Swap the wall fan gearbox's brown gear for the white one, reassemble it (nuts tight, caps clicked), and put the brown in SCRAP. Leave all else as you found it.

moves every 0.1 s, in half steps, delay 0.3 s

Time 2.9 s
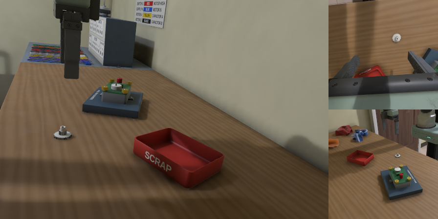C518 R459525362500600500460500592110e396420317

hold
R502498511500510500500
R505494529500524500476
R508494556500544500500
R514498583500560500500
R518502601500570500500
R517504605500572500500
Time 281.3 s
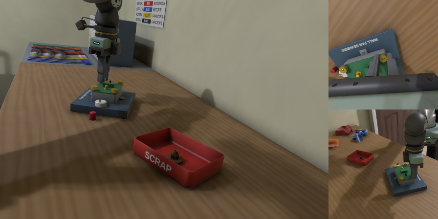C518 R457549448499600500534500594016e400471380

R500500500500608500511
R500500500500566500500
R500500500
hold
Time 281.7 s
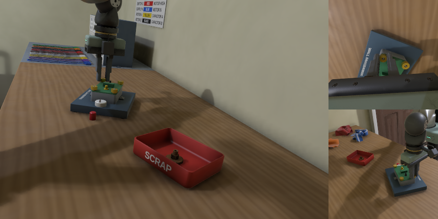C518 R457549448500600500595500532016e397473382

R503500499498492499500
R500500500500450500500e499502502
R500500500500406500500
R500498500500388500500
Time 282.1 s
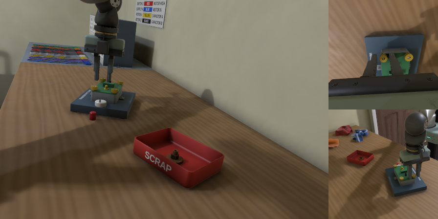C518 R457549448500600500600500503027e396474383

R502500501500386500500
R500500500500384500500
R498500499500384500500
R500500500500384500500
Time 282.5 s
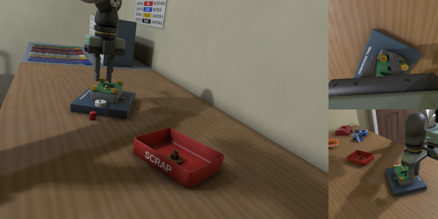C518 R457549448500600500581500559027e397473382

R500500500500386500500
R500500500500386500500
R501500498500384500500
R500500500500384500500e513498494
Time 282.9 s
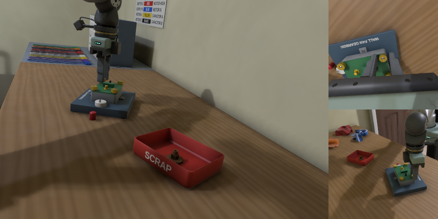C518 R457549448500600500504500600027e401471380

R500500500500384500500
R500500500500384500500
R503500499500386500500
R500500500500386500500
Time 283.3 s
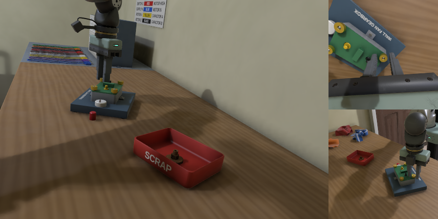C518 R457549448500600501424500565027e404469377

R498500499498384499500
R500500500500384500500
R499500502500386500500
R500500500500386500500
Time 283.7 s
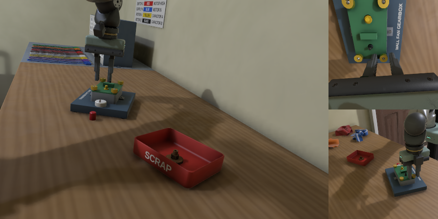C518 R457549448500600500402500482027e408468375

R498500499500384500500e511498493
R503500499500384500500
R500498500500392500500
R500500500500434500500
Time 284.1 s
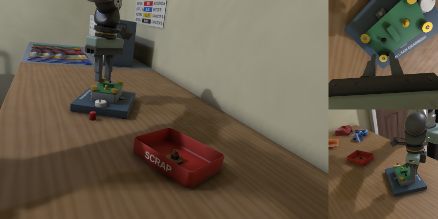C518 R457549448500600500453500412027e412469373

hold
R499502502500498500500
hold
R500500500500500500473
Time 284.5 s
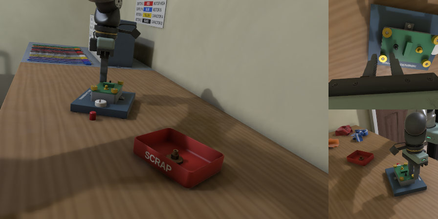C518 R457549448500600500524500403027e414469371

hold
hold
hold
R500500500502508501500
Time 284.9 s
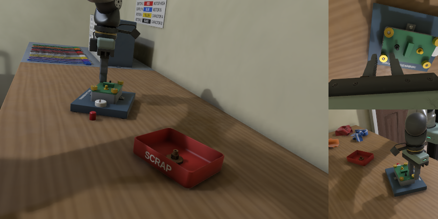C518 R457549448500600500525500403022e414469371

R500500500500550500500
R500500500500592500500
R500500500500608500500
R500500500500612500500
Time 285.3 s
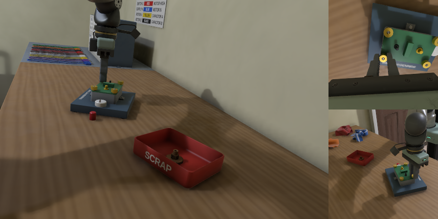C518 R457549448500600500523500403016e414468371

R500500500500614500500
R500500500500614500500
R500500500498612499500
R500500500498612499500e478504516
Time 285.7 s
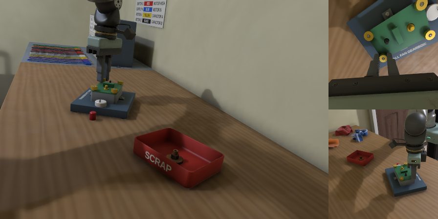C518 R457549448500600500457500410016e412468373

R500500500500612500500
R500500500500612500500
R500500500500614500500
R500500500500614500500
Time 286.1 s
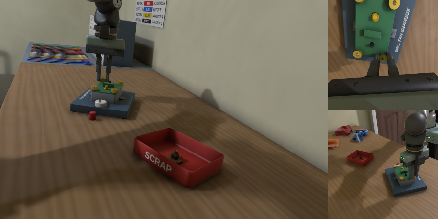C518 R457549448500600500401500486016e407468375

R500498500500612500500
R500498500500612500500
R500498500500612500500
R500498500500612500500
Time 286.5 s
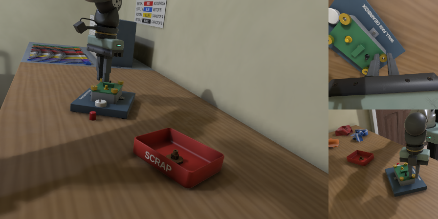C518 R457549448500600500419500559016e404469377

R500498500500614500500e481512512
R500498500500614500500
R500498500500612500500
R500498500500612500500
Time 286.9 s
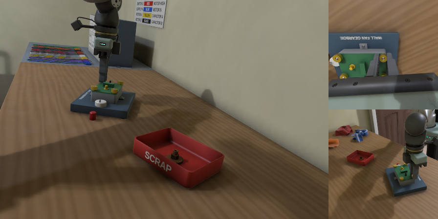C518 R457549448500600500504500600016e401470379

R500498500500612500500
R500498500500614500500
R500498500498614499500
R500498500498606499500
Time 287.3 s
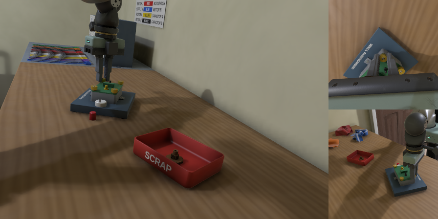C518 R457549448500600500579500561016e398473382

R500498500500566500500
R500498500500524500500
hold
hold
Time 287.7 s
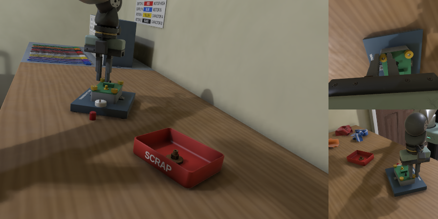C518 R457549448500600499600500491016e396475383

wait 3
R500496500
hold
hold
R500496500500502500511
hold
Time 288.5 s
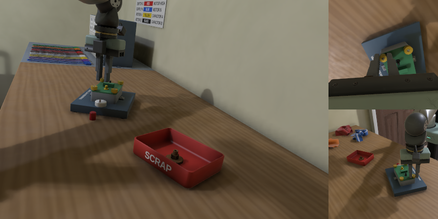C518 R457549448500600500596500472016e395475384

hold
hold
R500494500500498500500
R500480500500494500500
R501472490500490500500
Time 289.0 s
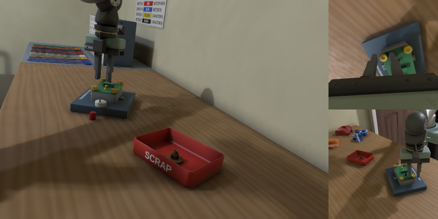C518 R457548448500600500596500471027e396475384

R503474472500486500500e484466492
R510478446500484500516e477452486
R516484417500482500500e477436475
R519492396500482500500
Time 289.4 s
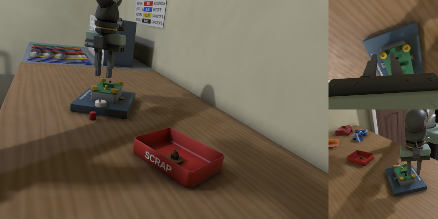C518 R457545447500600500597500476027e395473383

R520500393500482500500
R516510410500484500500
R511516436498488499500
R506514464498492499500
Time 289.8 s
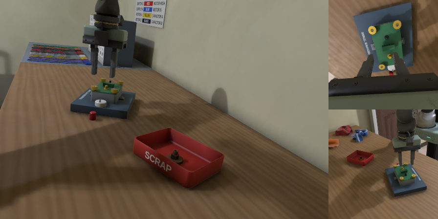C518 R461541430500600500599500489043e390459377

R503506484
hold
hold
hold
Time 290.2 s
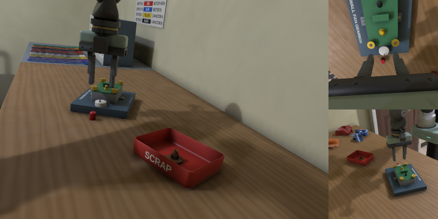C518 R463544415500600500600500499043e390452372

hold
R501502503
hold
R500502500
hold
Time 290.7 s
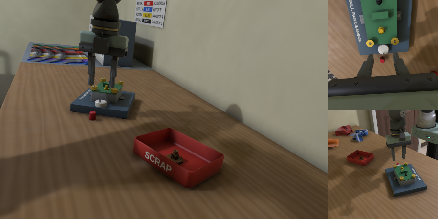C518 R463544415500600500600500499043e390452372

hold
R500522500
R500542500
R500550500
R500546500
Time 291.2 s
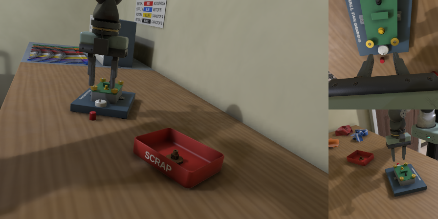C518 R463545415500600500600500499043e391452373

R500534500
R500518500
R500508500
hold
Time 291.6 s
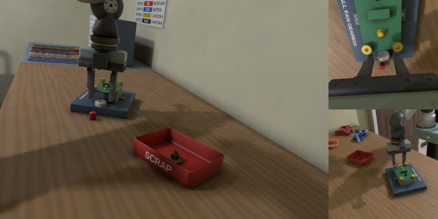C518 R463555415500600500600500499043e392456375

hold
R500498500500500500460
R500500500500500500460
R500500500500500500460
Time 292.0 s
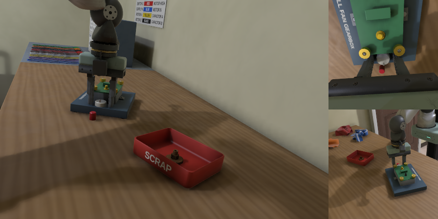C518 R464557415500600500600500499043e393458376

R500500500500500500490
R500500500500500500490
R500500500500500500490
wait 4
R500488500
R500472500
R500446500
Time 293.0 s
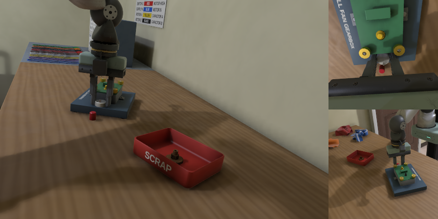C518 R464557415500600500600500499029e393458375

R499432502
R500448513
R500478525
R501494545
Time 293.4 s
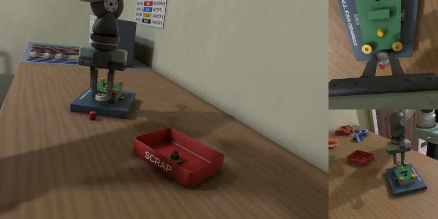C518 R464551415500600500600500499029e392454374

R501500558
R501508551
R501510534
R501504515
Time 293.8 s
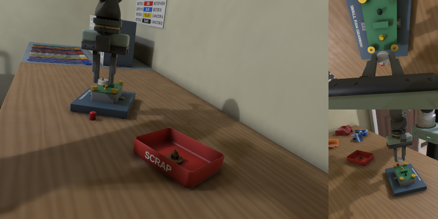C518 R464543419500600500600500499029e392455374

R501502504
hold
hold
Re496506505
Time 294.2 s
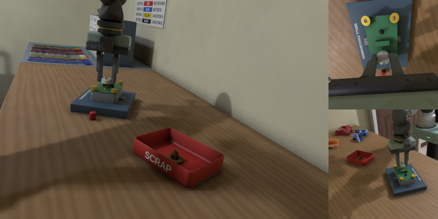C518 R464545429500600500600500499029e394460377

R500502500
R500508500
R500510500
R500510500
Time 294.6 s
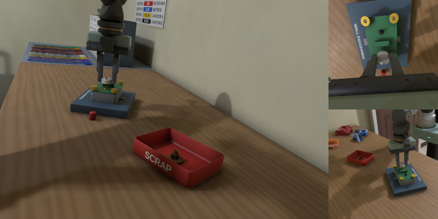C518 R464545429500600500600500499029e394461377

R500510500
R500510500
R500510500
R500510500
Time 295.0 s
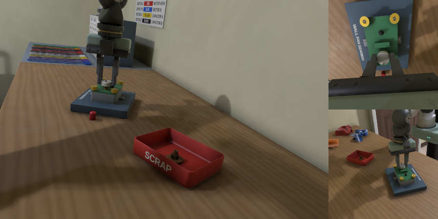C518 R464547429500600500600500499029e393462378

R500510500
R500510500
R500514500
R500518500
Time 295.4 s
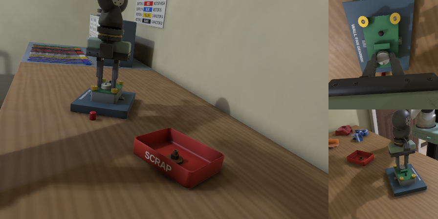C518 R464549429500600500600500499029e394463378

R500522500
R500524500
hold
R501502503
hold
R500502500
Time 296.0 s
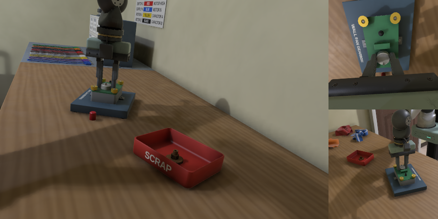C518 R464549429500600500600500499029e394463378

hold
hold
hold
R500502500500500500515
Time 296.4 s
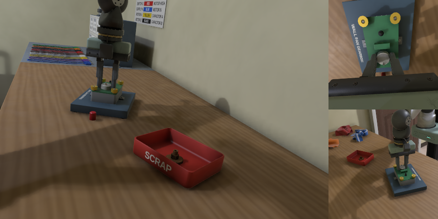C518 R464549429500600500600500499029e394463378

R500500500
R500496500
hold
R500496500
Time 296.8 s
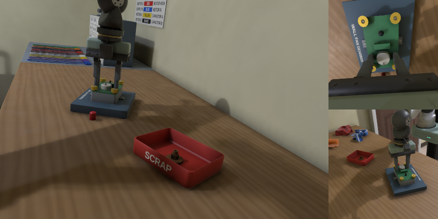C518 R464549429500600500600500499044e394463378

R500482500
R501466498
R498468487
R497478472500500500487
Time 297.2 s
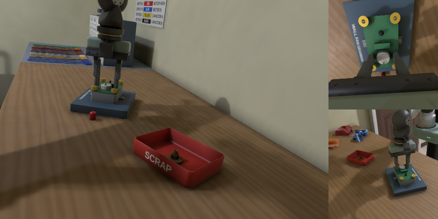C518 R464548428500600500600500499044e394462378

R495488447
R493496428
R493510417
R493528422
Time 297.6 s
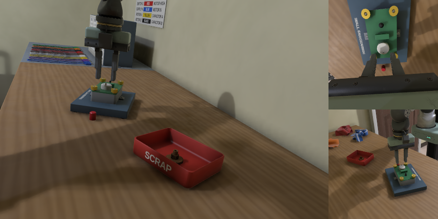C518 R463542424500600500600500499031e392458376

R495538441
R496540463
R498536480
R500532494
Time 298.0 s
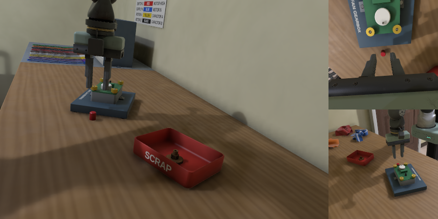C518 R462546407500600500600500499031e389448370

R500528500
R500526500
R500516500
hold
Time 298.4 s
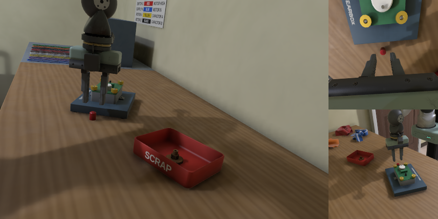C518 R462553403500600500600500499031e390449370

hold
R499518502
R499534502
R500530500
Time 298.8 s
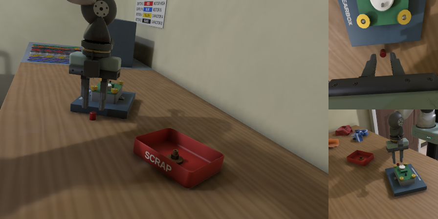C518 R462556403500600500600500499031e391451371

R501518498
R500508500e498506506
Re496504505
hold
